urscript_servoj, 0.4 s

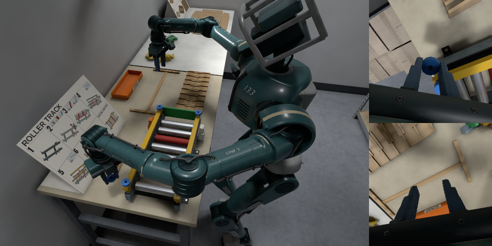R joints 99 63 -82 98 -84 105 -117, 453 -344 230, -1 0 -100, 47 88 0, 42. L joints 95 30 -99 61 97 -86 -20, 595 229 129, 0 0 -100, -78 -62 0, 28. Torso joints 379. Base. Camera 338 681 843, 0 -71 -70, -100 0 0
servoj([1.7207, 1.0997, -1.4378, 1.7021, -1.4626, 1.8297, -2.0351]) # right
rq_move(158) # right
servoj([1.6560, 0.5202, -1.7280, 1.0732, 1.6870, -1.5046, -0.3541]) # left
rq_move(191) # left
set_torso([0.379])
set_base([0.000, 0.000, 0.0000])

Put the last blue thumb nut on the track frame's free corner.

servoj([1.7218, 1.0992, -1.4373, 1.7021, -1.4623, 1.8310, -2.0346]) # right
servoj([1.7935, 0.7711, -1.7209, 1.5146, 1.7273, -1.5905, -0.0150]) # left
rq_move(216) # left
